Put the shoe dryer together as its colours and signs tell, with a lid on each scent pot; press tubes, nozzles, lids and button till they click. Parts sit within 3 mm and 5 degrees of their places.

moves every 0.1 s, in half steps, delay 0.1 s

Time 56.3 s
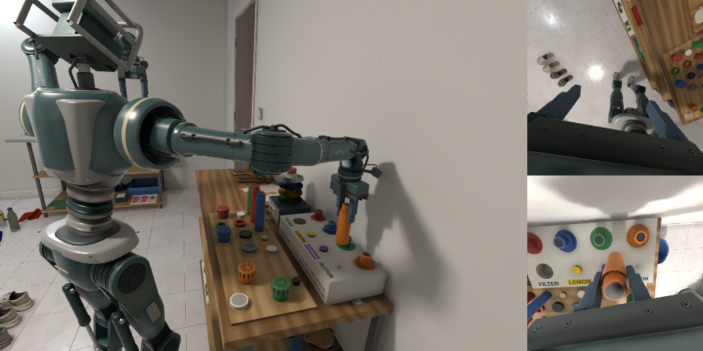C519 R570590431506600504539502408038e506529384 L371519536500600500589500454110e300479517

R556502457500518498500
R542506469500512498500
R526510482500508498500
R509512495
hold
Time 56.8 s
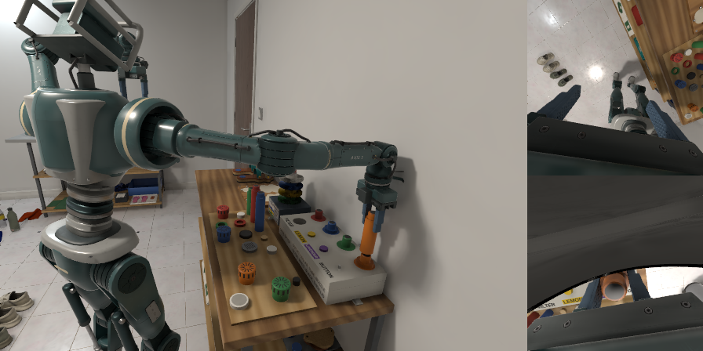C519 R583591421507600504526502403038e509532391 L371519536500600500589500454110e300479517

hold
R500500500
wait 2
R498502500
R498506500498498500500
R500516500
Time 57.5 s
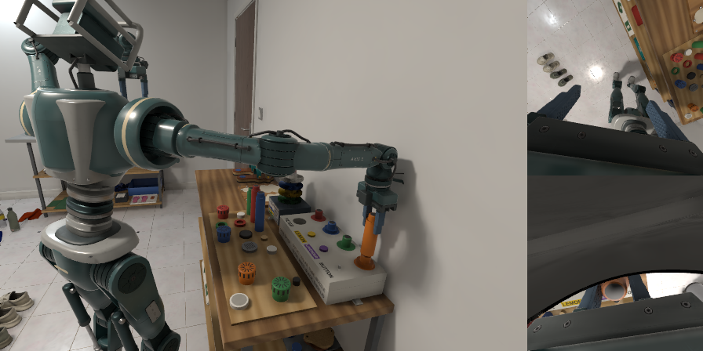C519 R583592421508600504526502403038e509532391 L371519536500600500589500454110e300479517

R500524502
R500530500
R500530500
R500530498
R500530500
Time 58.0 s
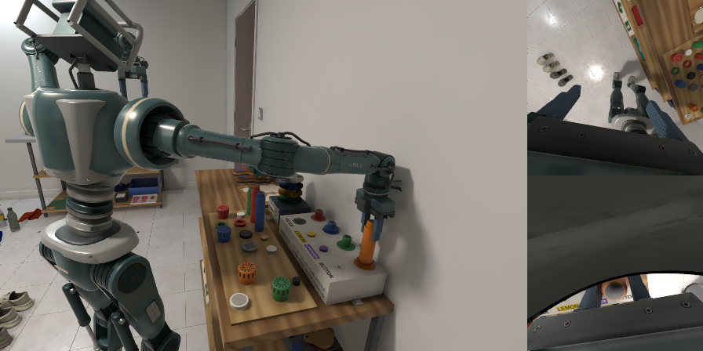C519 R583598421507600503526501404038e510534392 L371519536500600500589500454110e300479517

R500536500
R500542500
R500534500
R500520498
R500508498
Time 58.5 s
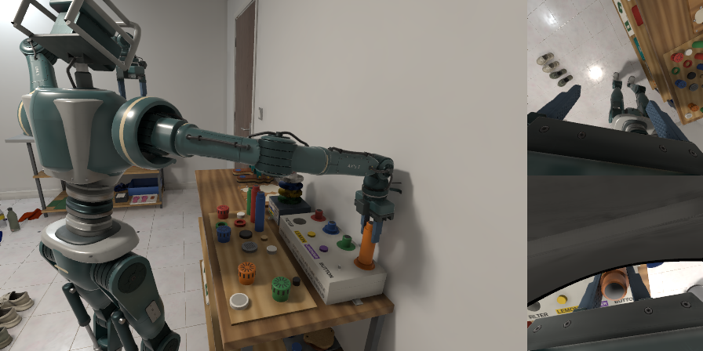C519 R583599421509600504526501403038e510534393 L370520536501600500589499454110e300479518

R498498498
R498496498
hold
hold
R500498500500500500500
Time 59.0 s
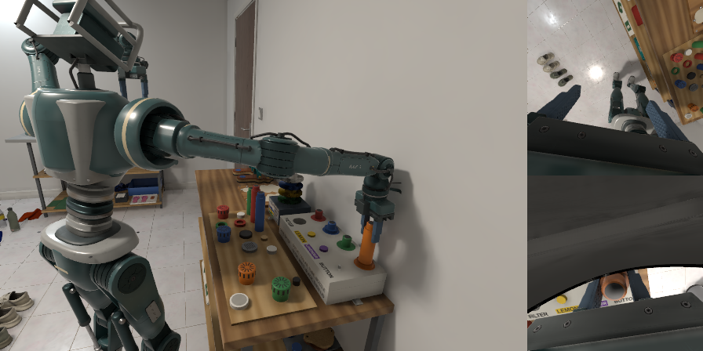C519 R583599421509600504526501403038e509534392 L371519536500600500589500454110e300479517

hold
hold
hold
R500500500
hold
hold
hold
R500500500500500500523
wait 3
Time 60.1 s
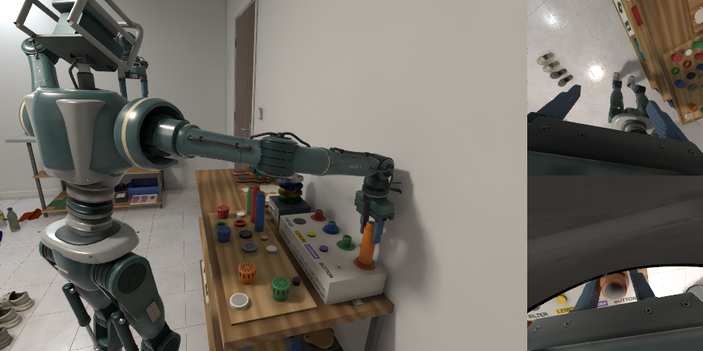C519 R583599421509600504526501403050e509534392 L371519536500600500589500454110e300479517

hold
R498482500498500502500
R498452498
R486428498
R467422497500500502500
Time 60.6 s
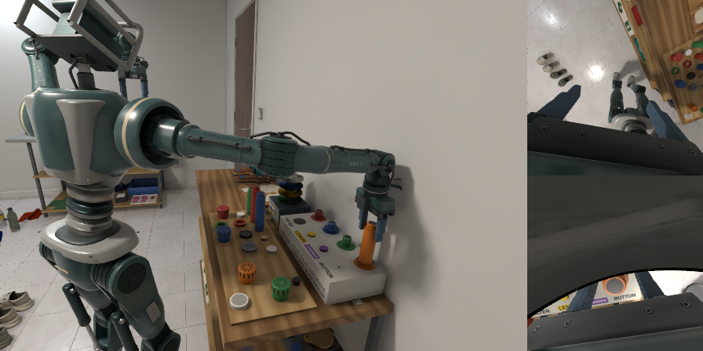C519 R583595421508600503526501404061e509533392 L371519536500600500589500454110e300479517

R443460494
R422520495499500504479
R412564493
R410580495501500504500
R412582495501502504500
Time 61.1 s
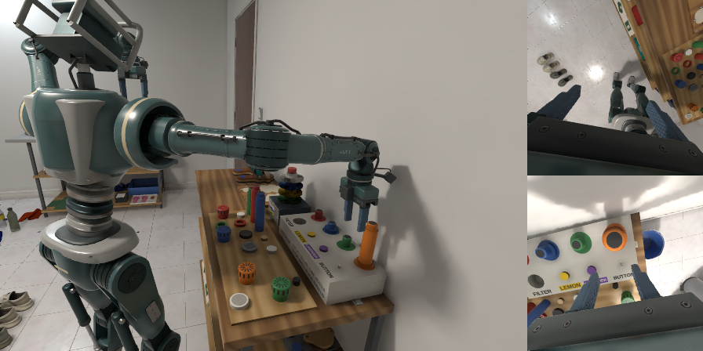C519 R568591420506600502527500404049e502525378 L371519536500600500589500454110e300479517

R414584495501500506500
R418584494e487494484
R420584496499500504500
R425588497
R431590496499500504500
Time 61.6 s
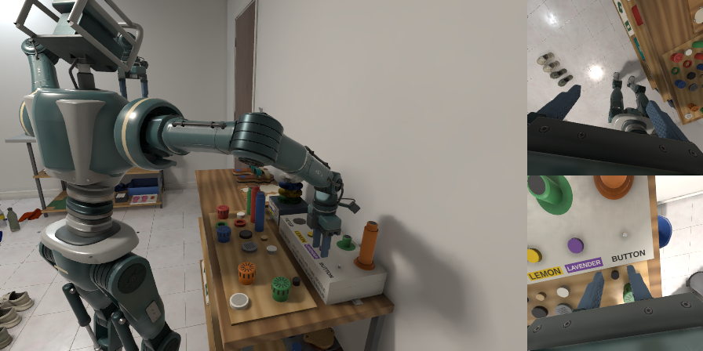C519 R545613418503600502526501403040e498521371 L371519536500600500589500454110e300479517

R443582496
R461562498
R478536499
R490514500
hold
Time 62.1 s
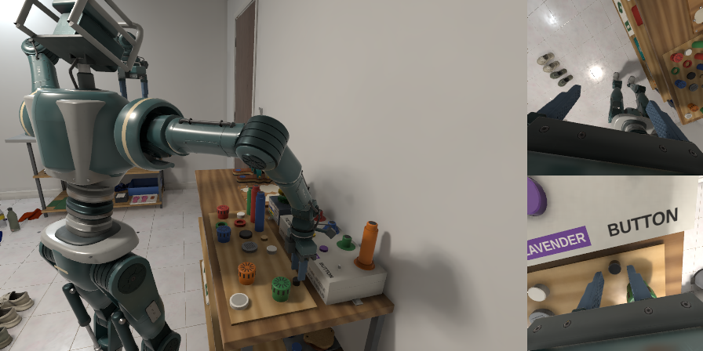C519 R532631418501600501526501403040e500523375 L371519536500600500589500454110e300479517

hold
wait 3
R502500502
hold
R502500500
hold
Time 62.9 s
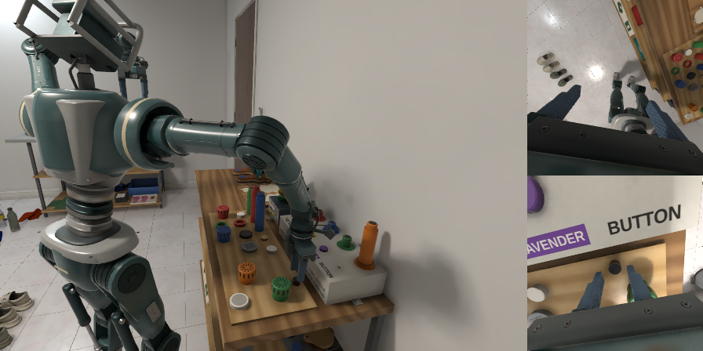C519 R532632418501600501526501403040e501523375 L371519536500600500589500454110e300479517

hold
R500516500
R500532500
R500536500
R500530500
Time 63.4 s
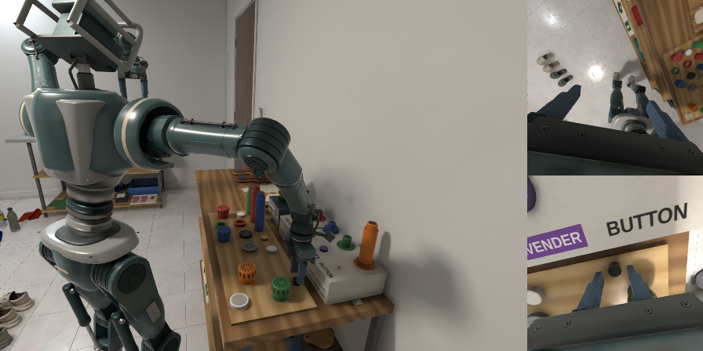C519 R532635418501600501526501403040e502525376 L371519536500600500589500454110e300479517

R500518500
hold
hold
R500500500500500500472
hold
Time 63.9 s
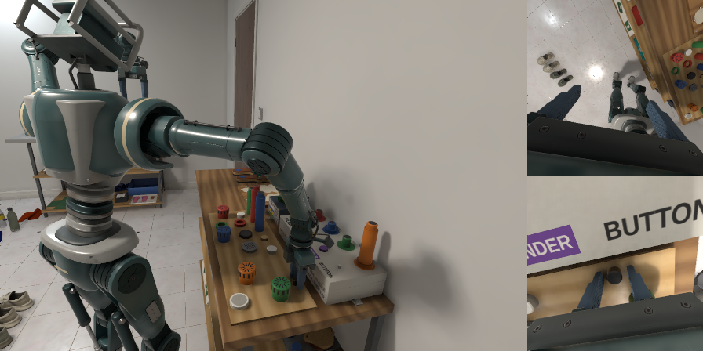C519 R533639418501600501526501403040e503527378 L371519536500600500589500454110e300479517

hold
hold
hold
hold
R500494500
R502472500
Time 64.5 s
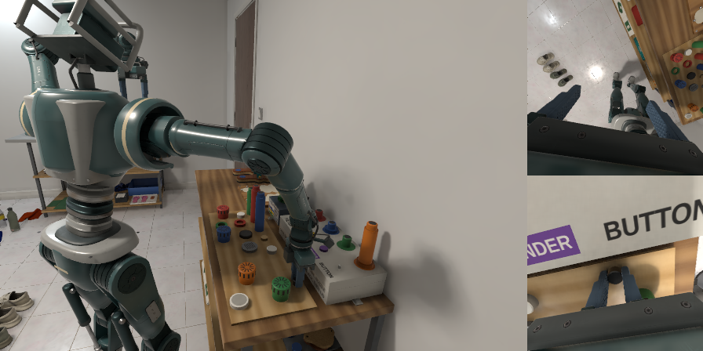C519 R533639418501600501526501403023e503527378 L371519536500600500589500454110e300479517

R506446499
R518422497
R534410497
R562418495e485492480
R584440491
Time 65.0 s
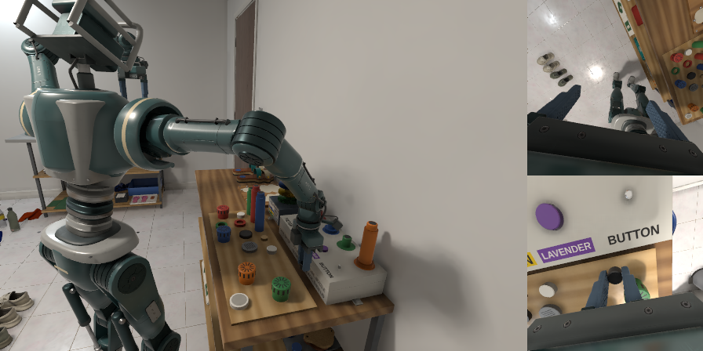C519 R538621417501600501526501403023e499521373 L371519536500600500589500454110e300479517

R598464491
R600482491500500500500
R578496494
R552504494
R526510496
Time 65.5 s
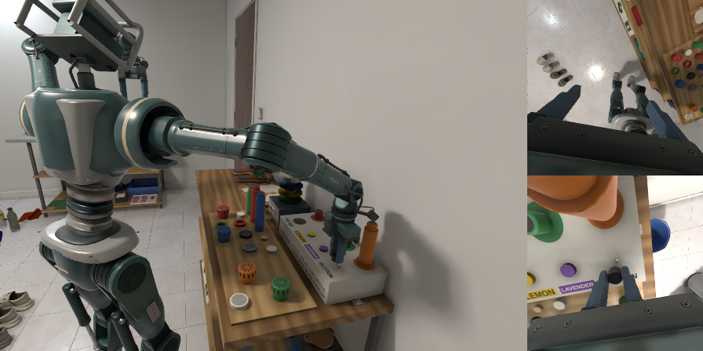C519 R560615415500600502526502403023e503526378 L371519536500600500589500454110e300479517

R510512499
R502510500
hold
hold
hold
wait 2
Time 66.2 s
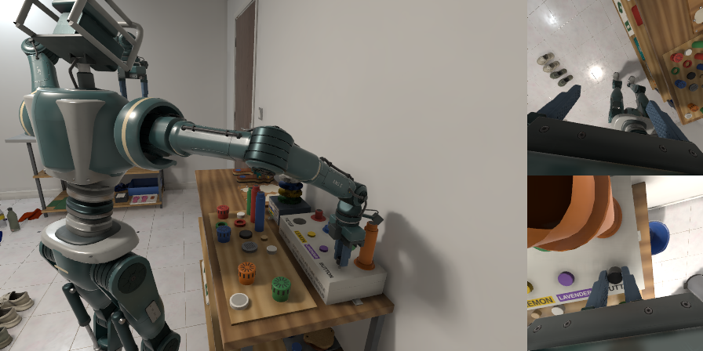C519 R563617415501600501526501403023e504528380 L371519536500600500589500454110e300479517

R498500500
hold
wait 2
R500504500
R500508500
R500518500
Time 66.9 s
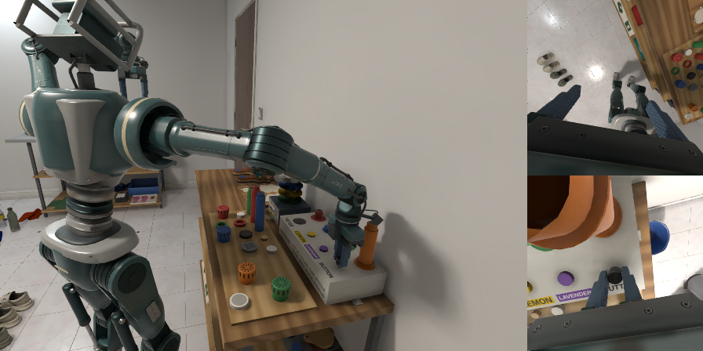C519 R562617415501600501526501403023e504528380 L371519536500600500589500454110e300479517

R500526500
R500530500
R500532500
R500532498
R500538498
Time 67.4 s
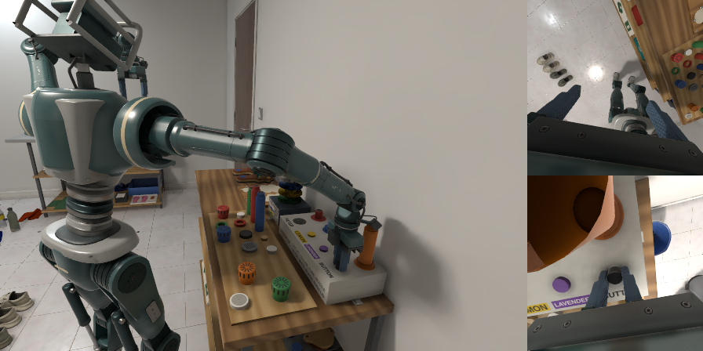C519 R563621415501600502525501403023e505530382 L370519536501600500589499454110e300479517

R498530498
R498518498
R498506498
R498498498
R498496498
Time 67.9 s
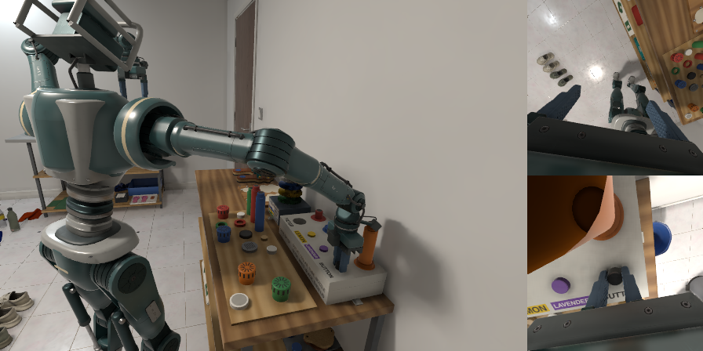C519 R563622415501600502526501403023e505530382 L371520536500600500589500454110e300479517

hold
hold
R500498500500500500500
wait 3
R498498500500500500515
hold
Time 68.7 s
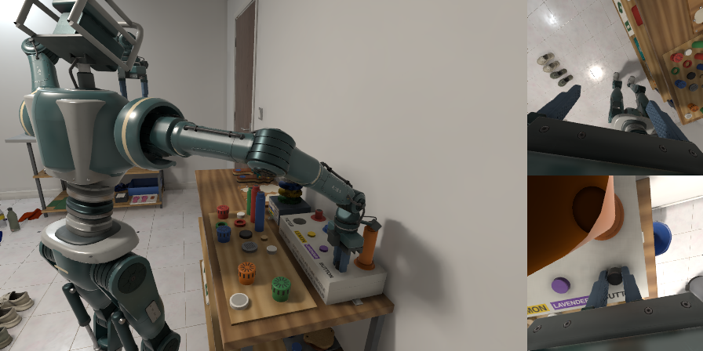C519 R563622415501600502526501403023e505529382 L371519536500600500589500454110e300479517

hold
R500500500
R500500500500500500529
R487488496
R468474491
